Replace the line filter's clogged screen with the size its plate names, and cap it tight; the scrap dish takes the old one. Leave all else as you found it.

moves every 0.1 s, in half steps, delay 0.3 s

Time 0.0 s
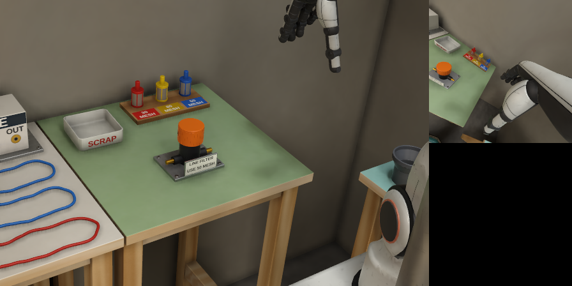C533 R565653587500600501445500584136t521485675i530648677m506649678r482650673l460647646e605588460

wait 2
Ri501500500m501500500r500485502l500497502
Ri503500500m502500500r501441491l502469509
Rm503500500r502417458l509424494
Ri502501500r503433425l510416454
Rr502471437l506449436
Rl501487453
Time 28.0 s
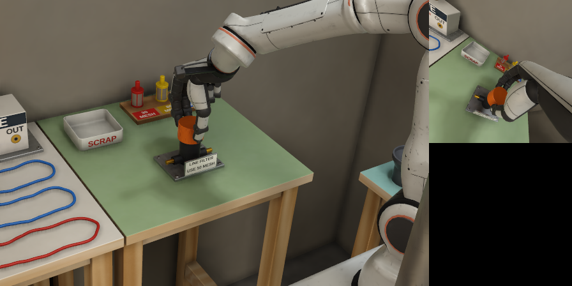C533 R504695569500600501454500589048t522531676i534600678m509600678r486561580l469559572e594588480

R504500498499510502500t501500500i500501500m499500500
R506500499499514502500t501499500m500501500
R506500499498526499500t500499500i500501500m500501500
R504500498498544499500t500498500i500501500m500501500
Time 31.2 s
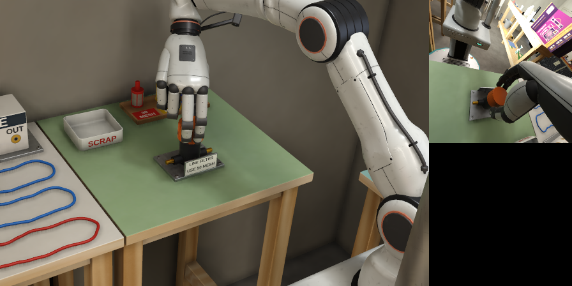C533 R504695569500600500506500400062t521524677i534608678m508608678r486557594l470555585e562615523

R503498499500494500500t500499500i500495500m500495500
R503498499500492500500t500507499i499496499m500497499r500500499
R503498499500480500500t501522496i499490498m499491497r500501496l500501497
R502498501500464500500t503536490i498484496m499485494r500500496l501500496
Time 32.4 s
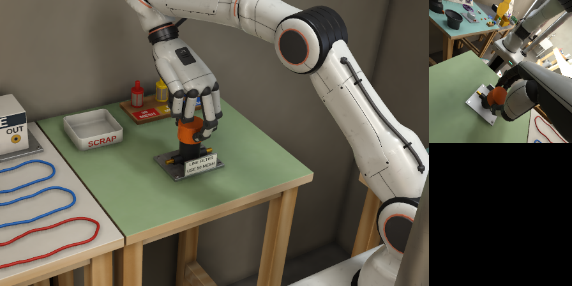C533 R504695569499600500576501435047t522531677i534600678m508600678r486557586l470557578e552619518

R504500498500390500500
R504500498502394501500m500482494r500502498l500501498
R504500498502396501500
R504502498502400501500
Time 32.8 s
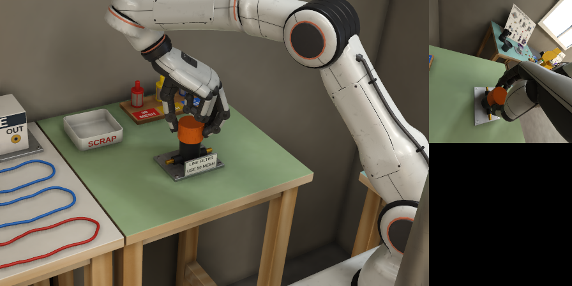C533 R504695569500600499599500511047t522531677i534600678m508600678r486559581l469558574e555608505

R504502498501402503500
R504502498501402503500
R504502498499402502500
R504502498501414503500
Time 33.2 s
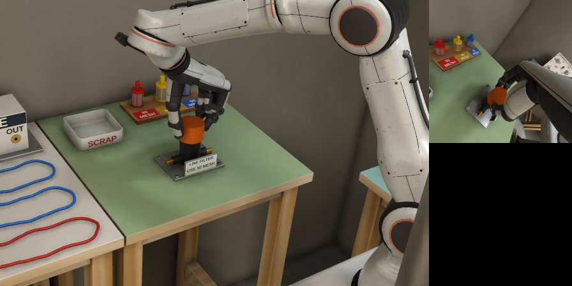C533 R504695569501600500562500578047t522531677i534600678m508600678r486560579l469560572e571595492

R505502496499430504500
R505504496498438503500
R504504498498448503500
R504502498499470504500
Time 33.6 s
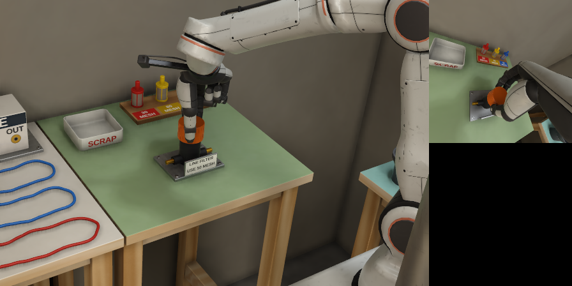C533 R504694569502600500495500600047t522531677i534600678m509600678r486560579l469560572e588589483

hold
hold
R503502499497504501500t501535490i498482495m500483494r499501500
R503502499497506501500t500516497i499492499m500492498
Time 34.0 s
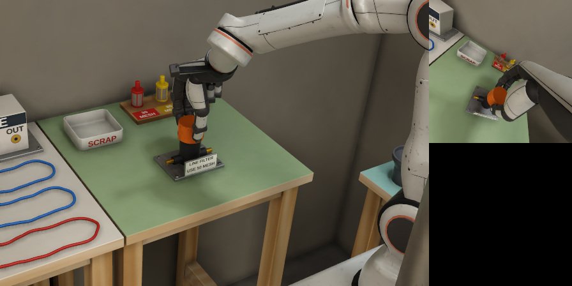C533 R504694569501600501459499591047t522531677i534600678m509600678r486560579l469560572e594588480

R504500498500510500500t501500500i500501500m499500500r500499500
R504500498500514500500t500499500m500501500r501500500
R504500498498528499500t500499500i500501500m500501500
R503500499498544499500t500498500i499501500m500501500
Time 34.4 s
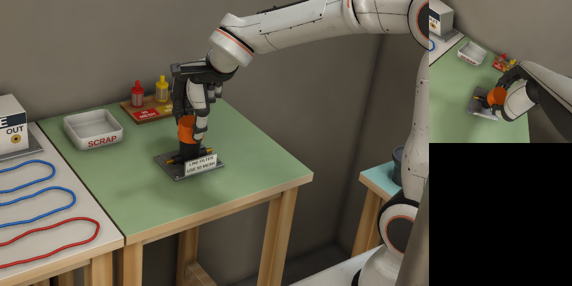C533 R504694569500600500461500592048t522531677i534600678m509600678r485561579l469560572e594588480

R503500499500566500500t500496500i499503500m500503500
R501500498500586500500t499493500i499508500m500508500r499500504l501498505
R498498499501596498500t499495500r499498505l500498505
R499500502499600497500i500503500m500504500r500497510l501497508
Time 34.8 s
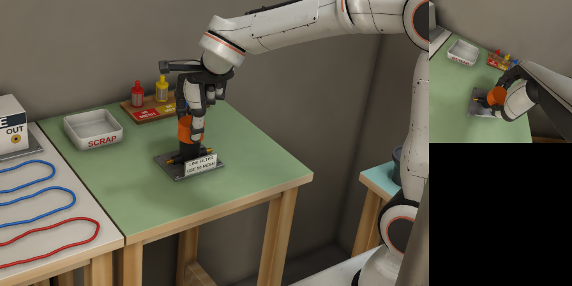C533 R504694569500600500480500598053t522529677i534603678m508603678r487560579l469560572e592588481

R499500502499600497500r500499506l500499505
R500500500499600497500m500499500r500500505l500501504
R501500498499602497500t500501500r500500503l501500502
R500502500498606499500r500500503l501500502
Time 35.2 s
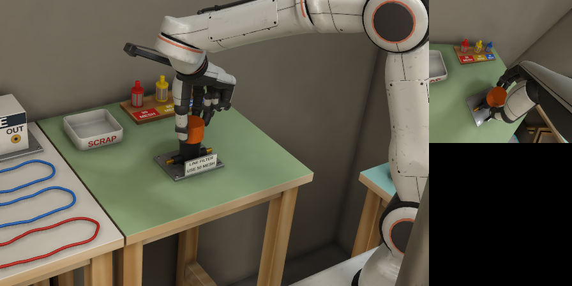C533 R504694569499600501548500588066t522523677i534611678m508610678r486558586l469557578e577592488

R500502500498606499500r500499502
R502500501497608501500r500499502l500499502
R502500501497608501500
R502500501497610501500
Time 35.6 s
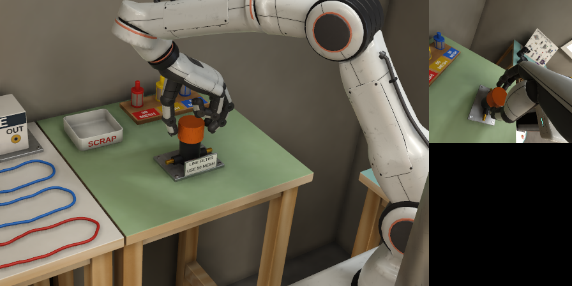C533 R504694569500600502595500530065t522523677i534610678m508610678r486558592l470556582e559604500

R502502501497600501500
R504500501498592503500
R503498499498586503500l501500500
R503496499499580502500
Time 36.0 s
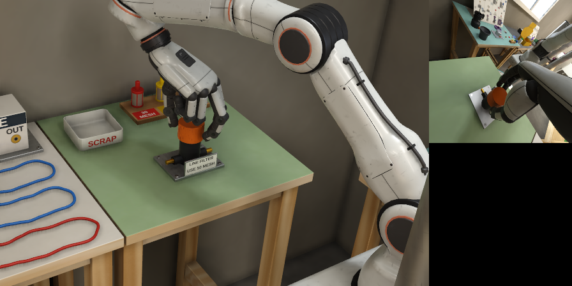C533 R504694569501600501587500451065t522523677i534610678m508610678r486557594l469555584e551617515

R502496501501576503500
R502496501499570504500
R502496501499542504500
hold
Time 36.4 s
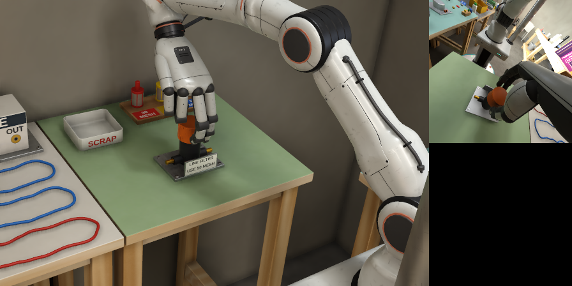C533 R504695569502600500539499408065t522523677i534610678m508609678r486557594l470556584e556619523

hold
R503496499501500503500
hold
hold
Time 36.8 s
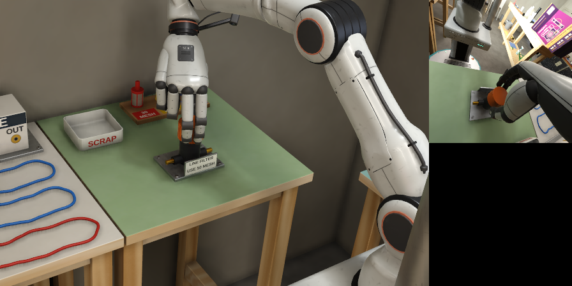C533 R504695569501600500507500400065t522523677i534610678m508609678r486557594l470556584e561616523

R503500499499498502500t500503500i500496500m500496500
R503500499500494500500t500505500i500494500m500494500
R503498499502494501500t500505500i500494500m500494500
R501498498502494501500t500504500i500494500m500494500
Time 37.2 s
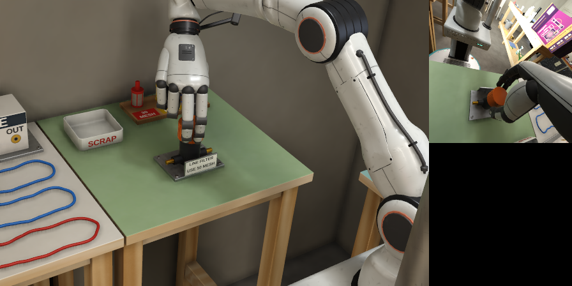C533 R504694569500600500507500400065t522523677i534610678m508609678r486557594l470556584e561615523

R503498499500494500500t500504500i500494500m501494500
R503498499498494499500t499500500i500494500m501499500
R503498499500494500500t500508499i500496499m500496499r500500499
R503498499500492500500t501523495i499490497m499489496r500501496l500501497
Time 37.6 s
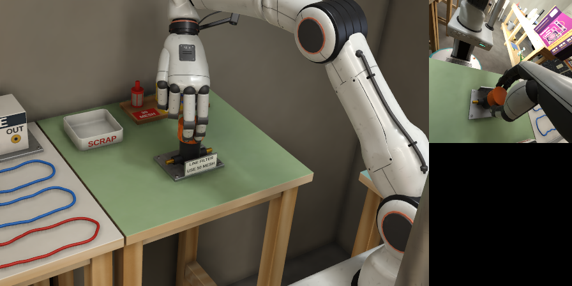C533 R504694569500600500511500401053t522528677i534603678m508603678r486557594l470556584e561615523

R503498499500480500500t503536490i498483495m499483493r500500496l501500496
R503498499500464500500t503539489i498481495m499481493r500500496l501501496
R501498498500444500500t504539489i497480495m500480493r500500496l501501496
R501498498500432500500r500500496
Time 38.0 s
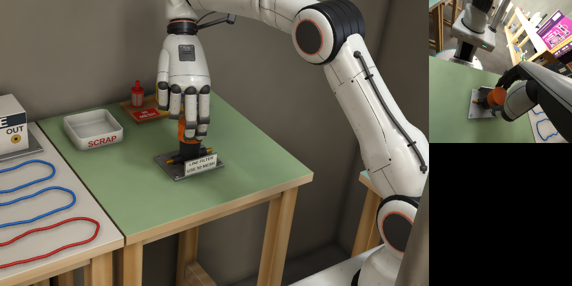C533 R504695569500600500516500401049t522530677i534600678m509601678r486557592l470556583e560616523

R501498498501422498500r499501496l500501497
R503498499501410498500r499501496l500501497
R503498499501400498500
R503498499501396498500i498480495r500501496l500501497
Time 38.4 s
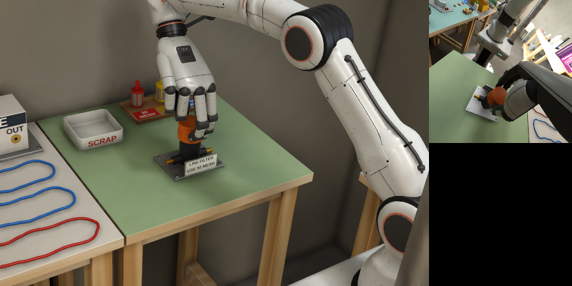C533 R504695569499600500552500415048t522531677i534600678m509600678r486557587l470557578e555619522

R504500498501398498500
R504500498501400498500
R503500499501398498500t503539488r500502499l500501499
R503500499502396501500
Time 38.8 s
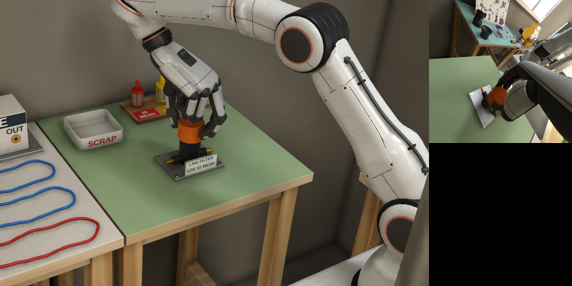C533 R504694569499600500596501471048t522531677i534600678m509600678r486558582l469558575e552614512

R504496498502408501500
R504490498502432501500r499502499
R504484498502446501500
R504484498501430503500
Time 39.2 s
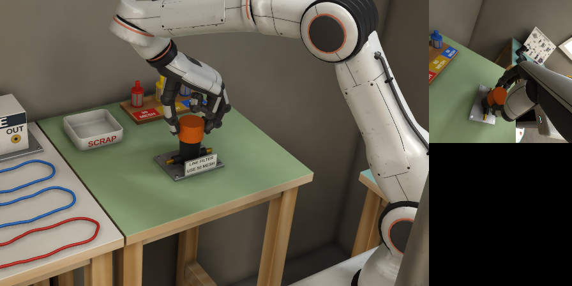C533 R504694569500600499589500545048t522531677i534599678m509600678r486560580l469560573e561601498

R504486498501412503500
R504486498501404503500
R504486498501406503500
R504486498499418504500
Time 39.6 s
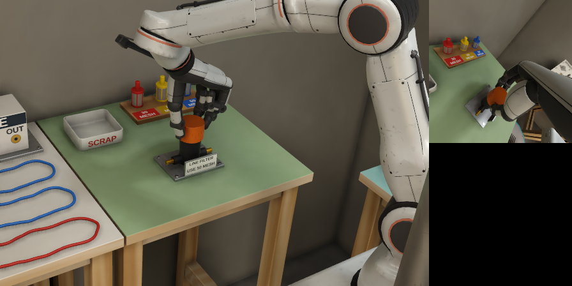C533 R504694569501600499554500584048t523531677i534600678m509600678r485561579l469560572e574594490

R504496498499430504500
R501498498499438504500
R503496499499462504500
R502496501501486506500
